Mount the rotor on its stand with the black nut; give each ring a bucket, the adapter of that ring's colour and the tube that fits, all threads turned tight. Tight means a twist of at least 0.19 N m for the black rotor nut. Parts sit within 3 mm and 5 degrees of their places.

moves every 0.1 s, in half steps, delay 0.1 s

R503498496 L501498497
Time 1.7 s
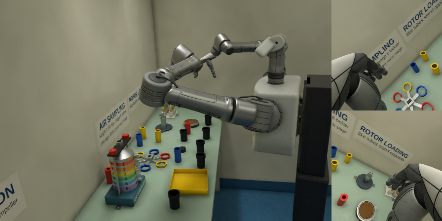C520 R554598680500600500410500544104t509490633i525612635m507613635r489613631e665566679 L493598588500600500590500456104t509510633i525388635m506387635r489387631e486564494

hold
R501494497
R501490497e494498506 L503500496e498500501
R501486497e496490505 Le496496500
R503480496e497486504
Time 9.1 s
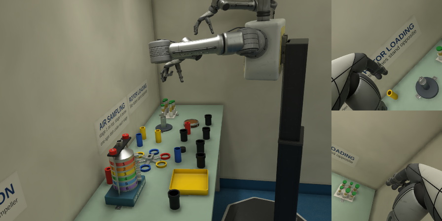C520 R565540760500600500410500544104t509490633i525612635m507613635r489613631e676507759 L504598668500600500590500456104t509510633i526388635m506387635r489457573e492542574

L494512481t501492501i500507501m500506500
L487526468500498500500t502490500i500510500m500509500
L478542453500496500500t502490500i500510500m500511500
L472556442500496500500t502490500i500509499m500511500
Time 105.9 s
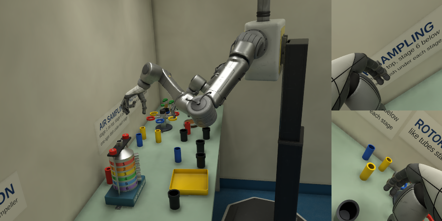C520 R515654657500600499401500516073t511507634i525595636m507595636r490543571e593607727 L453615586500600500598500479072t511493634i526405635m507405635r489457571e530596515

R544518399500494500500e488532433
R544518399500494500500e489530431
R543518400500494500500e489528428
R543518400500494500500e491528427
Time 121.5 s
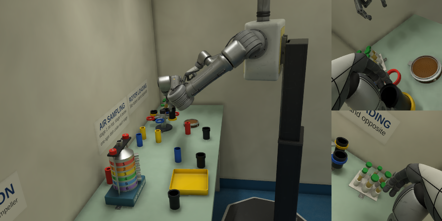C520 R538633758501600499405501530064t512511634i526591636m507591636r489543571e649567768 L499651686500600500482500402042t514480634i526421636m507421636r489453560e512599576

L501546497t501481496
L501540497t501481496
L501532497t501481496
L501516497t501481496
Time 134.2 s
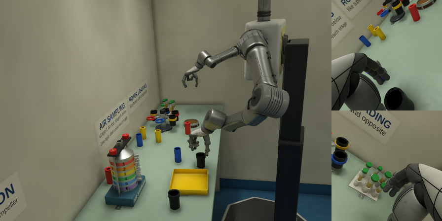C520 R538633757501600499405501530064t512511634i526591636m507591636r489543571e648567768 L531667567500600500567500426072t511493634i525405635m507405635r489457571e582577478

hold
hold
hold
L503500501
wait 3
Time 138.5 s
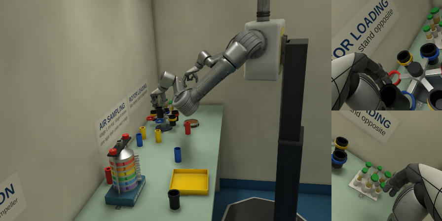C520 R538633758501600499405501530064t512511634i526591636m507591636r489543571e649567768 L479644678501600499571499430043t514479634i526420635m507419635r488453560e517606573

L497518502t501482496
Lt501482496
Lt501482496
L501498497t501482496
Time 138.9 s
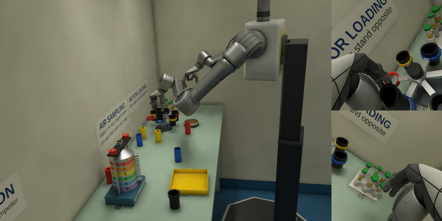C520 R538633757501600499405501530064t512511634i526591636m507591636r489543571e649567768 L478647680500600500571500430043t514479634i526420635m507419635r488453560e518606576

Lt501482496
Lt501482496
Lt501482496
Lt501482496
L500496496t501482496
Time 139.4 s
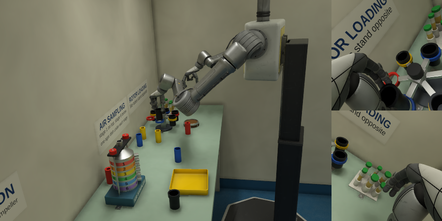C520 R538633758501600499405501530064t512511634i526591636m507591636r489543571e649567768 L478647680500600500571500430043t514479634i526420635m507419635r488453560e518606576

Lt501482496
Lt501482496
Lt501482496
L503500496t501482496
L503504496t501482497
L503508498t501482497
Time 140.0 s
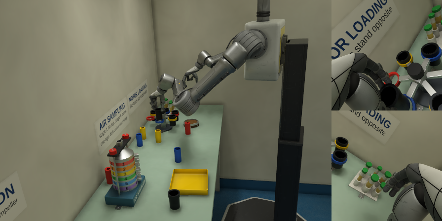C520 R538633758501600499405501530064t512511634i526591636m507591636r489543571e649567768 L478647680500600500571500430043t514479634i526420635m507419635r488453560e518606576

L503510498t501482496
L503518496t501482496
L503530496t501482496e504504503
L503540496t501482496
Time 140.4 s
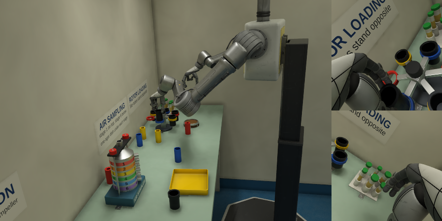C520 R538633758501600499405501530064t512511634i526591636m507591636r489543571e649567768 L478650680500600500571500430043t514479634i526420635m507419635r488453560e519607576

L502544495t501482496
L502542495t501482496
L502538495503500501500t501482496
L502526495t501482496
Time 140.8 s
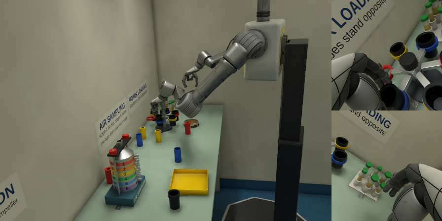C520 R538633758501600499405501530064t512511634i526591636m507591636r489543571e649567768 L479659680500600500571500430043t514479634i526420635m507419635r488453560e522610576

Lt501482496
L501500497t501482496
Lt501482496
Lt501482496
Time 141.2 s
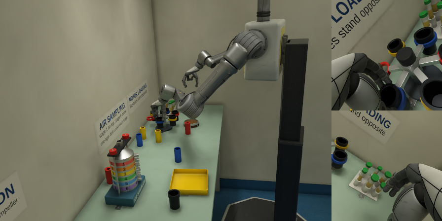C520 R538633758501600499405501530064t512511634i526591636m507591636r489543571e649567768 L479663679500600501571501430043t514479634i526420635m507419635r488453560e523611576

Lt500491499i500504499m500505499
L501498497t500500501i500501500m500501500
L501496497t500501500i500499500m500499500
L501494497
L501484497t500500499i500498500m500499500
L503466496m500499500
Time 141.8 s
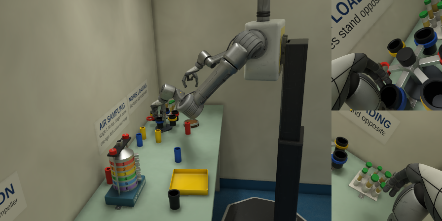C520 R538633758501600499405501530064t512511634i526591636m507591636r489543571e648567768 L479662679500600501571500430047t513481634i526419635m507418636r488453560e523611576

L503454477500498500500t499504500i500495500m500495500
L505452447500494500500t499508500i500492500m500492500r500502505
L506462416500490500500t498510500i500489500m500490500r500501505
L508476397500488500500t499509500i500491500m500492500r501501506e507500414
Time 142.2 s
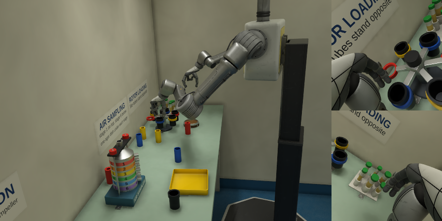C520 R538633758501600499405501530064t512511634i526591636m507591636r489543571e649567768 L479653673500600501573501432058t513486634i526412635m507412636r488454563e522610571

L510494384499486498500r501501506e515502404
L511504381499484498500e524504404
L511508381499484498500r500502504e531504404
L511508381499486498500r500501502e534498405
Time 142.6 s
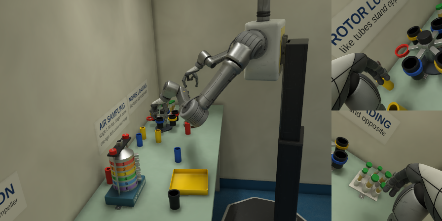C520 R538633757501600499405501530064t512511634i526591636m507591636r489543571e649567768 L481652650500600501580501440072t511493634i526405635m507405636r489456570e525611551

L511510381497486499500e537494406
L511508381498486501500e539490407
L512508383500484500500e543484409
L512508383499484498500
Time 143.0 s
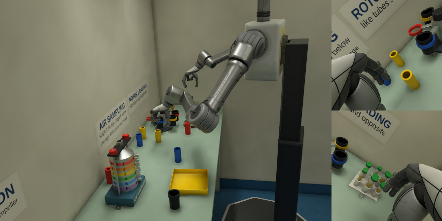C520 R538633758501600499405501530064t512511634i526591636m507591636r489543571e649567768 L483654626500600501585501448072t511494634i526405635m507405636r489457571e533610531

L510508384499486498500
L510508384498486501500
L510508384498486501500
L511508386500486500500
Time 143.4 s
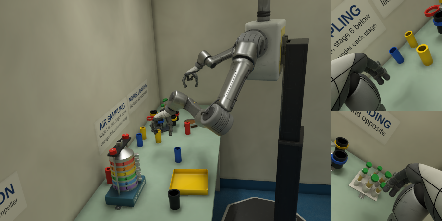C520 R538633757501600499405501530064t512511634i526591636m507591636r489543571e648567768 L485656602500600501591501458072t511494634i526405635m507405636r489457571e544605512

L510508384499484498500
L512508383499484498500e550450430
L512508383498486501500e551446435
L511508386498486501500
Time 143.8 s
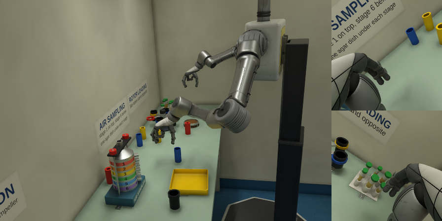C520 R538633757501600499405501530064t512511634i526591636m507591636r489543571e648567768 L487657578501600501595500467072t511494634i526405635m507405636r489457571e556596496

L511508386498484501500
L511508386500484500500
L512508383500486500500
L512508383498486501500
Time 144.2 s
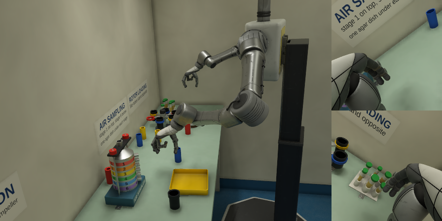C520 R538633757501600499405501530064t512511634i526591636m507591636r489543571e648567768 L489659554500600501597500478072t511494634i526405635m507405636r489457571e568585484

L511508386498484501500e547454469
L511508386498484501500e543456474
L511508386498486501500e543460478
L513508385497486499500e543468483
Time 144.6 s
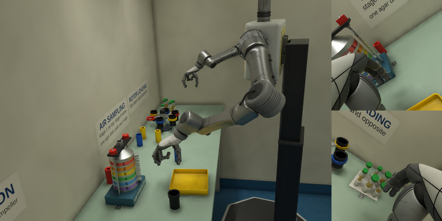C520 R538633757501600499405501530064t512511634i526591636m507591636r489543571e648567768 L491661530500600500599500488072t511494634i526405635m507405636r489457571e579575477

L513508385499484498500e541472486
L511508386500484500500e535476489
L511510393498486501500e528482493
L510514403498488501500e520490495
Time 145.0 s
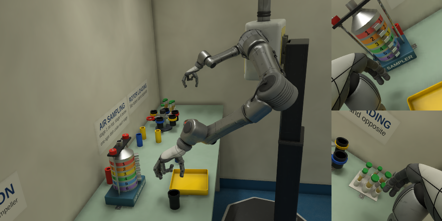C520 R538633757501600499405501530064t512511634i526591636m507591636r489543571e648567768 L493663507500600501600500498072t511494634i526405635m507405636r489457571e587568474

L508518424498492501500
L507520450
L506514474
L503506489
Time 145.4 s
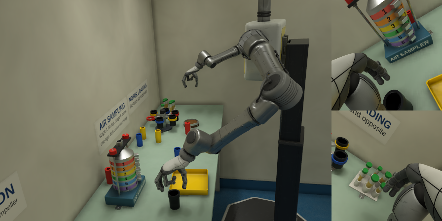C520 R538633757501600500405501530064t512511634i526591636m507591636r489543571e648567768 L494667492500600500600500503072t511494634i526405635m507405636r489457571e590567474

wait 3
L503498501
hold
L504498503
hold
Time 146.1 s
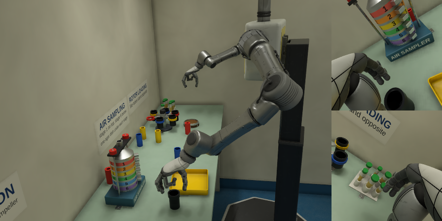C520 R538633757501600500405501530064t512511634i526591636m507591636r489543571e648567768 L495667492500600500600500503072t511494634i526405635m507405636r489457571e590568474

L504498503
hold
hold
L503512501t500497500i500502500m500502500
L503526501t501494500i500505500m500505500
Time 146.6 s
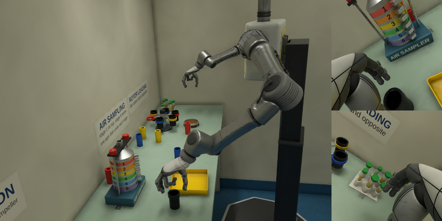C520 R538633757501600500405501530064t512511634i526591636m507591636r489543571e648567768 L495667492500600500600500503072t511494634i526405635m507405636r489457571e591568474

L501528502t501491501i500508500m500509500
L500520500501500502500t502489501i500510500m500510500
L502510499t502489500i500511500m500511500
Lt502491500i500507500m500506500
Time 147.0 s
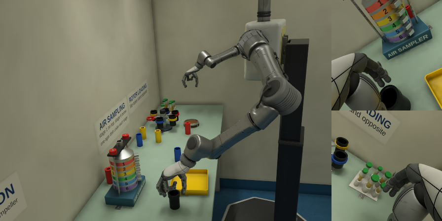C520 R538633757501600500405501530064t512511634i526591636m507591636r489543571e648567768 L495673492500600500600500503055t513485634i526413636m507414636r489457571e591573475

Lt500497500i500505500m500506500
Lt500499499i499501499m500502499
Lt500491498i499505499m499506498r500500498
L503496501t501483496i499507498m499508497r500500497
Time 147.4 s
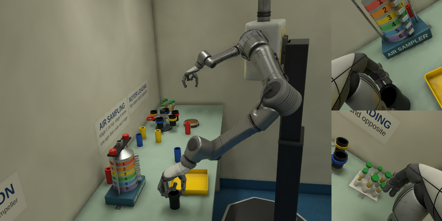C520 R538633757501600500405501530064t512511634i526591636m507591636r489543571e648567768 L495673492500600500600500503045t513481634i526420635m507420636r489457571e591574476

L503480501t501481497i499508499m500508498r500500497
L500460504t501481497i499509499m500510498r500500497
L497438520500502500500t501481497r500500497
L496426541500504500500t501482496r500500497
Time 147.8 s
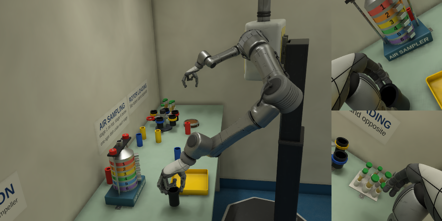C520 R538633757501600500405501530064t512511634i526591636m507591636r489543571e648567768 L494668493500600500600500503043t514479634i526421635m507420636r489457567e591571475

L492432571500506500500t501482496m500510497r500500497
L488450596500510500500t501482496r500499497
L484468610500510500500t501482496r500499497e452498504
L483480613502510499500t501482496e448512509
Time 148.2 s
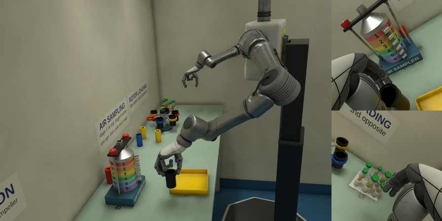C520 R538633757501600500405501530064t512511634i526591636m507591636r489543571e648567768 L492656509499600500600501498042t514479634i526421635m507420636r489456563e588563473

L482486611502510499500t501482496r500499498
L483486613500510500500t500482496
L486486614500510500500t500482496r500499499
L486486614502510499500t500482496r499498499
